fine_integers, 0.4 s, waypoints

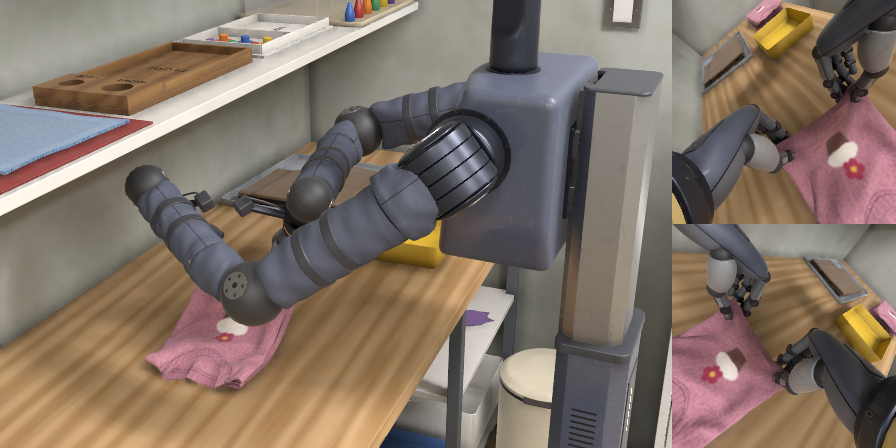R 418 85 93, 10 16 -98, 57 -82 -7, 3, tips 17 35 125, 23 54 126, 3 52 126, -13 47 122, -28 49 110. L 546 103 91, -14 10 -99, 8 99 8, 4, tips 15 -33 125, 22 -53 126, 5 -51 126, -13 -47 122, -28 -49 110. Base. Camera -294 1288 798, 41 -83 -39, -90 -44 -2
41779,8491,9314,-28770,-8939,-2180,285,1657,3485,12524,2326,5372,12638,275,5168,12609,-1301,4726,12208,-2796,4877,10966,54611,10330,9082,-1140,-29905,-1359,398,1541,-3322,12455,2162,-5295,12614,462,-5144,12596,-1285,-4748,12206,-2760,-4907,10966,0,0,0

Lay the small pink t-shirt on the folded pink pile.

41737,8538,9298,-28764,-8949,-2168,0,1712,5851,11648,2033,3952,12051,400,4425,12241,-1292,4687,12192,-2757,4962,10960,54636,10328,9072,-1143,-29908,-1361,0,1762,-5557,11601,1971,-3935,12041,486,-4346,12197,-1267,-4670,12174,-2794,-4992,10960,-2845,86,-660
